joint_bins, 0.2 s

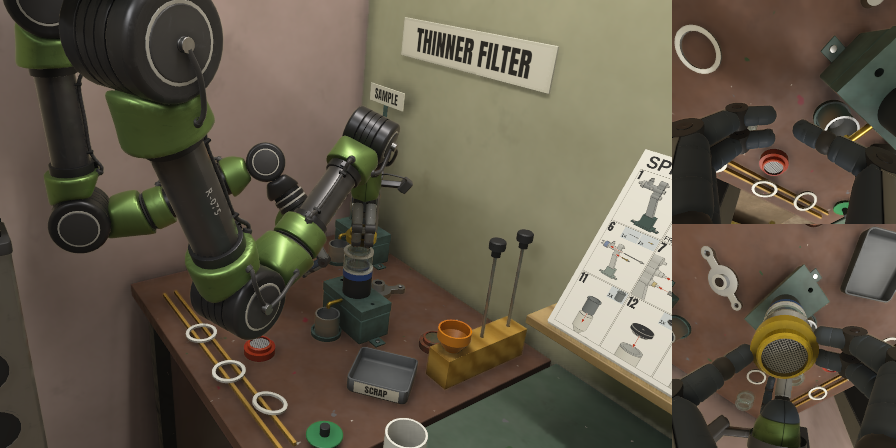R joints -18 14 112 23 -91 151, 526 -28 192, 1 0 -100, -57 -82 -1, 50, tips 0 -34 132, 12 33 134, -12 33 134. L joints -18 -5 117 23 -79 145, 441 59 91, 0 0 -100, 57 -82 0, 14, tips 0 16 130, 12 -15 131, -12 -14 130. Torso joints 659. Base. Camera -112 -847 695, 52 74 -42, 83 -56 5

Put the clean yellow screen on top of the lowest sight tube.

127 124 128 127 132 128 72 128 128 128 128 128 128 128 128 128 128 128 128 128 128 128 28 128 128 128 128 128 128 128 128 128 128 128 128 128
